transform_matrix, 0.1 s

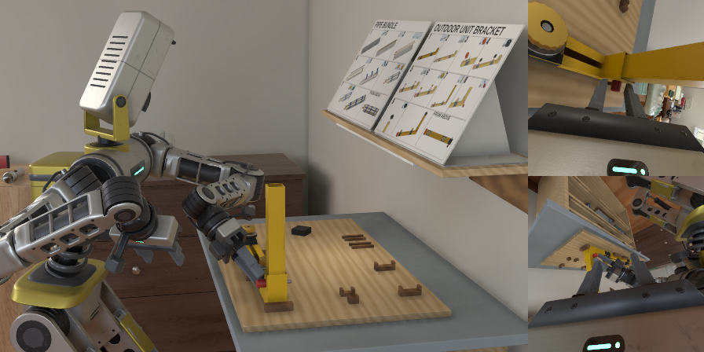R 264 -388 989, 13 71 -70, -98 18 0, 51. L 410 -170 880, 66 -38 -65, 22 -73 64, 30. Base. Camera 603 -1710 1431, -11 97 -21, 99 11 -1
right matrix: -0.121 -0.984 0.128 0.264 -0.686 0.176 0.706 -0.388 -0.717 -0.003 -0.697 0.989; gripper: 0.051
left matrix: 0.723 0.215 0.656 0.410 0.563 -0.734 -0.380 -0.170 0.399 0.645 -0.652 0.880; gripper: 0.030
base: 0.000 0.000 0.000

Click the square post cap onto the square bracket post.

left matrix: 0.723 0.215 0.656 0.389 0.563 -0.733 -0.381 -0.157 0.399 0.645 -0.651 0.901
